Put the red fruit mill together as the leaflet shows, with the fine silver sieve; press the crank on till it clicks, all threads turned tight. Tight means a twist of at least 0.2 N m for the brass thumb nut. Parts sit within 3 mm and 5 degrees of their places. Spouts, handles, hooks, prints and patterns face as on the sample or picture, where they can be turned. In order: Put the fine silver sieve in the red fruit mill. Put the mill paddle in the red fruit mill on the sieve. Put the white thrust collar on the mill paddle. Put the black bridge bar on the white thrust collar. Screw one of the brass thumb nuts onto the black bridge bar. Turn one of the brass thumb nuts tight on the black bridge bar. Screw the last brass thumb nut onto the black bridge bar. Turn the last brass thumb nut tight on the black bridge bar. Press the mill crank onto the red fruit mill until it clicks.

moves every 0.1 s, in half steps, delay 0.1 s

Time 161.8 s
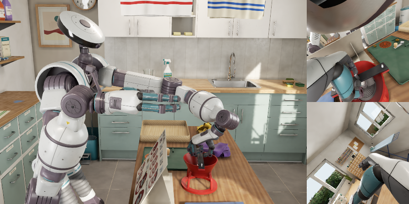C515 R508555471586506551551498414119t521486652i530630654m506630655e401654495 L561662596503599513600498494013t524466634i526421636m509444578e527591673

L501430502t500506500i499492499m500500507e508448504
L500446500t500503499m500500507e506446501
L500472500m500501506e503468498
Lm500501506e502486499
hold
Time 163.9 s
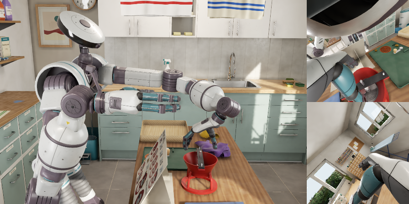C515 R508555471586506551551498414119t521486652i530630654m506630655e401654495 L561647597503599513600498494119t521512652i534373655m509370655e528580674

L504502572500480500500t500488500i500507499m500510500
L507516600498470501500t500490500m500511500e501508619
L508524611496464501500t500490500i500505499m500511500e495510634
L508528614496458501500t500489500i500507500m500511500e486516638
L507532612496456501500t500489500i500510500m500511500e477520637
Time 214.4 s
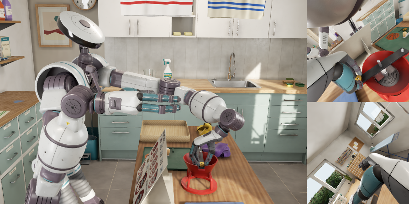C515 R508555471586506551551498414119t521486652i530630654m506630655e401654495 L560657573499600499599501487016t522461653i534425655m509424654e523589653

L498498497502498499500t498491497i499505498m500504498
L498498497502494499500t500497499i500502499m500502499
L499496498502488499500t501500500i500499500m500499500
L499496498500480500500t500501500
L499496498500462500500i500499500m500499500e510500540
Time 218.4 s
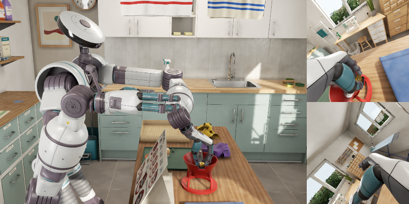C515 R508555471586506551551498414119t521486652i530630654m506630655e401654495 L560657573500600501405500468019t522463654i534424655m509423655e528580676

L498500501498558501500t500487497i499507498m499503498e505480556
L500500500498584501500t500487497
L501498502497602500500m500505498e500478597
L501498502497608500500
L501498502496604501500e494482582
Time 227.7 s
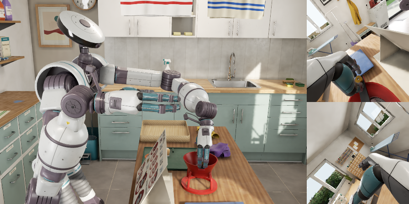C515 R508555471586506551551498414119t521486652i530630654m506630655e401654495 L560657573500600500504500600029t522467653i534418654m509418654e527586704

hold
Lt499498500i500503500m500503500
L500502500500504500500t499497500i500505500m500504500
L500502500500508500500m500504500
L500502500500510500500t500497500i500505500m500504500
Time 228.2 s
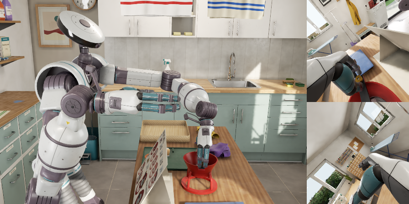C515 R508555471586506551551498414119t521486652i530630654m506630655e401654495 L560657573500600500506500600024t521465653i534421655m509421654e527586704

L500500500500514500500t500497500i500505500m500504500
L500500500500518500500t500502500i500501500m500504500
L500500500500524500500t500501500i500501499m499500500
L500500500500530500500t501489497i499506498m499504498
L501500502500536500500t502479494i498511496m499508496
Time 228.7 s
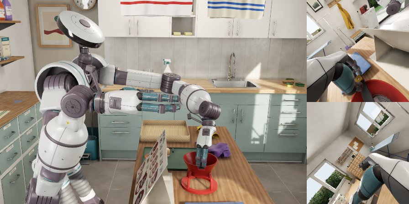C515 R508555471586506551551498414119t521486652i530630654m506630655e401654495 L560658573501600499522500598021t521465653i534423655m509424654e527589702

L501500502501538502500t503476492i498513496m500511495e501512464
L500500500501540502500t502477493i498513496
L499500498500540500500
L500500500500540500500t500475491i497515495m499511495
L498500501500538500500t498473490i497516494e502502456
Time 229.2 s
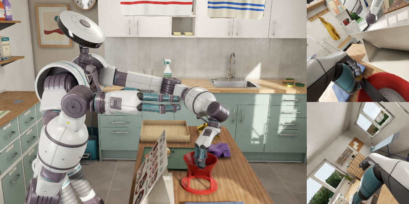C515 R508555471586506551551498414119t521486652i530630654m506630655e401654495 L560658573500600499553501585014t526460652i534424655m509427653e527594693

L497500500500532500500t497474490
L500500500500494500500t496474490i497517494
hold
hold
L500500500
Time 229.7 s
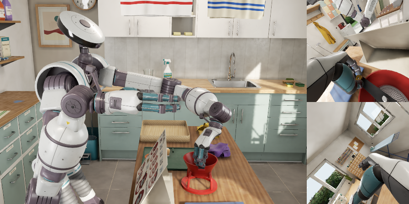C515 R508555471586506551551498414119t521486652i530630654m506630655e401654495 L560658573500600499560501580013t525460652i534424655m508427653e527594690

Lt496475490
L500500500500502500500
L500500500500506500500
L499498498503512500500
L499498498503520500500
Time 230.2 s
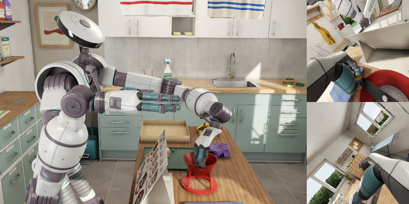C515 R508555471586506551551498414119t521486652i530630654m506630655e401654495 L560658573500600499561501579013t525460652i534424655m508427653e527595689

L499498498502526499500t494475491
L499498498500522500500
L500500500500492500500
hold
Lt493474490m501509496
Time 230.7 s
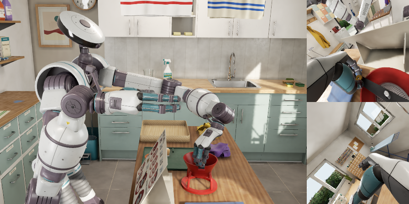C515 R508555471586506551551498414119t521486652i530630654m506630655e401654495 L560658573500600500566500575014t524460652i534424655m508427653e527595685

L500500500
hold
Lt496484495i499510497m500506498
L498500501500498500500t499497499i500502499m500501499
L498500501500496500500t500501500i500499500m499500500
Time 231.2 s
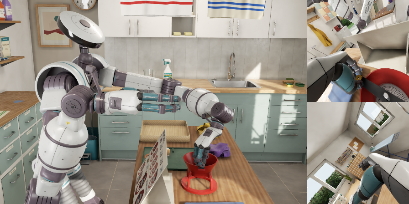C515 R508555471586506551551498414119t521486652i530630654m506630655e401654495 L560657573500600500565500576014t524460653i534424655m508427654e527595686

L498500501500494500500i499499500m500499500
L498500501500494500500t499500500i499499500m500499500
L498500501500494500500t499500500m500498500
L498500501500494500500t499503500i500496500m500496500
Lt498507500i500493500m501491500
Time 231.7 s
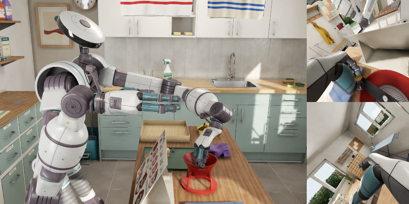C515 R508555471586506551551498414119t521486652i530630654m506630655e401654495 L560657573500600500561500579019t524463653i534422655m508424654e527595688

L500500500t498507500m501490500
Lt498503501i500497500m501494501
Lt499500500m500499501
L500494500
L500482500m500501500e503484500
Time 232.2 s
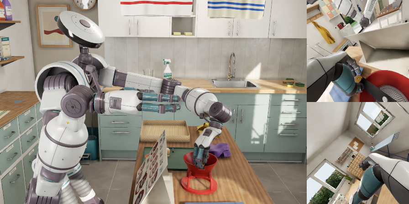C515 R508555471586506551551498414119t521486652i530630654m506630655e401654495 L560657573500600500560500580033t522468653i534416655m509415655e527595689

L500462503e505474506
L499438506500496500500e506464515
L493424520500492500500e506460538
L483426550500486500500e500460577
L472444583500482500500e491470612
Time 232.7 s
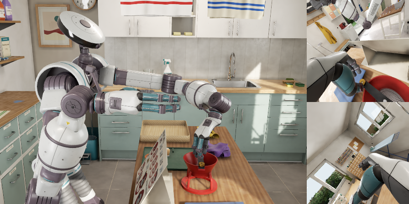C515 R508555471586506551551498414119t521486652i530630654m506630655e401655495 L559644575500600500557500582032t522468653i534416655m509416655e528588693

L466470605498480501500e483482630
L464488612500478503500e473490635
L464508612501476502500e465498634
L463514608501476502500e457500630
L463518608500476503500e449500626
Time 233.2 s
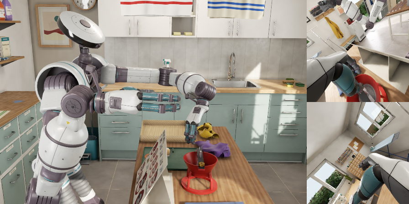C515 R508555471586506551551498414119t521486652i530630654m506630655e401655495 L550639602501600500540500592032t522468653i534416655m509416655e523583724

L461522609500476503500e443502620
L464524609500474500500e436500618
L463526608501474502500e431500612
L463522608501474502500e424498609
L463522608501474502500e418496604
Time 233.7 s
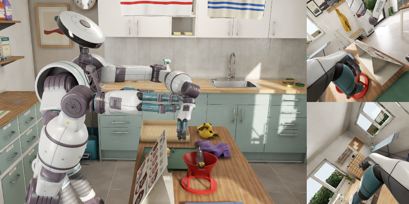C515 R508555471586506551551498414119t521486652i530630654m506630655e401655495 L541645630500600500518500598032t522468653i534416655m509416655e507583755

L463526608501472502500e411494601
L465524606500472500500
L463524608500472500500
L463526608501474502500
L463524608501474502500
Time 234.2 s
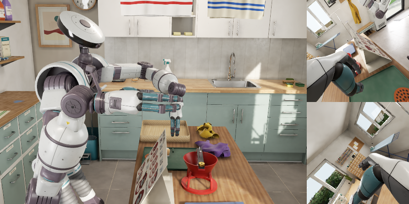C515 R508555471586506551551498414119t521486652i530630654m506630655e401655495 L531651657500600499493501600032t522468653i534416655m509416655e484582781

L463528605501474502500
L465532604500474500500
L465540604500474500500
L465546601501476502500
L468556594501476502500
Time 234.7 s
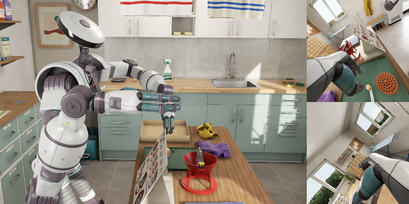C515 R508555471586506551551498414119t521486652i530630654m506630655e401655495 L522660684500600499470501595032t522468653i534416655m509416655e454581798

L471570582501478502500
L478582564500478500500
L489588538502480499500
L496580515502482499500
L500562503501486502500
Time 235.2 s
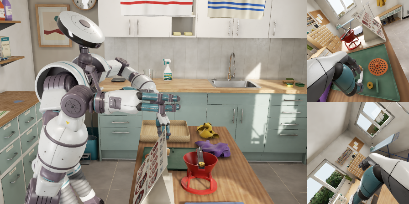C515 R508555471586506551551498414119t521486652i530630654m506630655e401654495 L516679701500600499452501588032t522468653i534416655m509416655e438579804

L500536500500490500500
L500514500
hold
hold
hold
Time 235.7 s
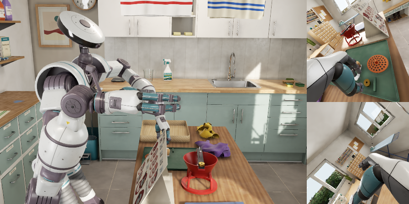C515 R508555471586506551551498414119t521486652i530630654m506630655e401654495 L516686701500600499447501585032t522468653i534416655m509416655e440581803

L492512499
L482524499
L477538500
L480542500e510504497
L489536498
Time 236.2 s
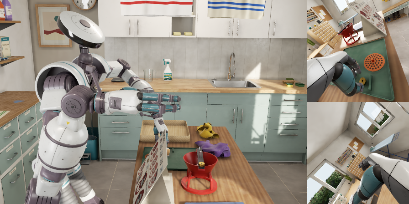C515 R508555471586506551551498414119t521486652i530630654m506630655e401654495 L513690701499600499447500585032t522468653i534416655m509416655e440582803

L499522498
L500512500
hold
hold
hold
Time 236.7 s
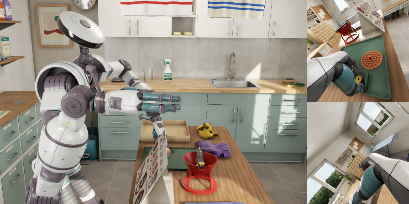C515 R508555471586506551551498414119t521486652i530630654m506630655e401654495 L512696701500600499447501585032t522468653i534416655m509416655e442583803

Li500503500m500502500
L500502500500502500500t500496500i500506500m500505500
L500502500500498500500i500506500m500505500
L500502500500494500500i500506500m500505500
L500502500t499497500i500506500m500505500
L500502500500502500500t499497500i500506500m500505500
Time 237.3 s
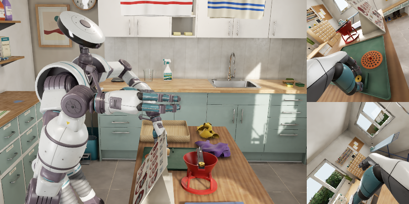C515 R508555471586506551551498414119t521486652i530630654m506630655e401655495 L512696701499600499446501584022t522465653i534422655m509421655e442583803

Lt500501501i500501500m500502500
Lt501496499i499502499m500502499
Lt502489497i499504498m500504498
L500502500t502485496i499506498m500505498
Li499506498m500505497
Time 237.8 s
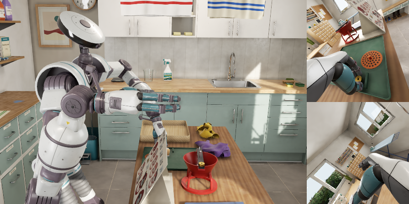C515 R508555471586506551551498414119t521486652i530630654m506630655e401655495 L512696701499600499447500585018t522464653i533426655m509424655e442583802

Lt501486496i499508498m500507497
L500494500
L500484500
L502462499500492500500
L502438496500478500500
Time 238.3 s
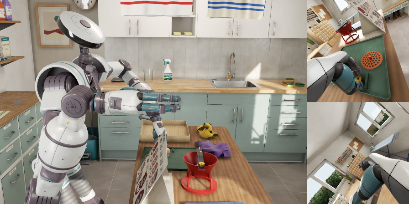C515 R508555471586506551551498414119t521486652i530630654m506630655e401655495 L512695701500600499447501585017t521463653i534427655m509424654e441583803

L509420486502464499500
L520414470502456499500
L533418450500450500500
L545428434500446500500
L553436420500440500500
